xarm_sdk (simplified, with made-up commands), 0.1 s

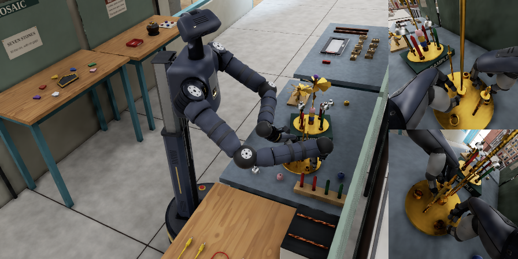R 589 -150 20, 1 1 -100, -7 100 1, 12, tips 15 33 124, 24 60 125, 6 60 125, -10 40 66, -22 39 60. L 515 -104 33, 45 -24 -86, -47 -88 0, 4, tips 16 -32 123, 16 -59 124, 6 -44 73, -10 -40 65, -22 -39 59. Base. Camera 503 -1385 1103, -28 76 -58, 96 27 -11
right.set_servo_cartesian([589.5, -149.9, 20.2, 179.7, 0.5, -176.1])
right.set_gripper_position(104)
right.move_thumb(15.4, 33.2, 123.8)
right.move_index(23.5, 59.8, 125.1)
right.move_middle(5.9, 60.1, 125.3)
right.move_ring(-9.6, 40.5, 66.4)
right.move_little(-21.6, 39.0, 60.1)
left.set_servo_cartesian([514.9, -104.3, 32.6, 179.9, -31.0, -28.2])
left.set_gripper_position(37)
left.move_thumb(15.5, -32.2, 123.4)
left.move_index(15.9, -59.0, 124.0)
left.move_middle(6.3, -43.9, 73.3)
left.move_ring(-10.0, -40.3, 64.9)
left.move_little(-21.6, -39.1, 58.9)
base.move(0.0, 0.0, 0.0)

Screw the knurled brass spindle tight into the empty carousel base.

right.set_servo_cartesian([589.4, -151.5, 8.0, 179.8, 0.1, -176.0])
right.set_gripper_position(17)
right.move_thumb(15.4, 41.2, 121.8)
right.move_index(22.5, 55.8, 124.1)
right.move_middle(6.0, 56.1, 123.3)
right.move_ring(-9.6, 40.4, 63.4)
right.move_little(-20.6, 39.0, 57.1)
left.set_servo_cartesian([515.5, -108.0, 32.4, 179.8, -30.9, -28.1])
left.set_gripper_position(6)
left.move_thumb(15.5, -36.2, 122.4)
left.move_index(15.9, -55.0, 123.0)
left.move_middle(6.3, -43.9, 72.3)
left.move_ring(-10.0, -40.2, 64.0)
left.move_little(-20.6, -39.1, 57.9)
